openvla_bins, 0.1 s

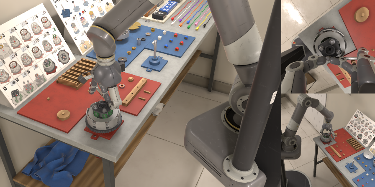R -112 33 1181, 1 79 61, -48 -53 70, 8, tips 0 -17 159, 30 102 174, 0 14 161, -30 94 177. Base. Camera 862, 1 -79 -61

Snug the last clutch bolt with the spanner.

128 128 128 128 128 128 0 128 120 133 128 126 129 128 140 136 128 128 128 128 128 128
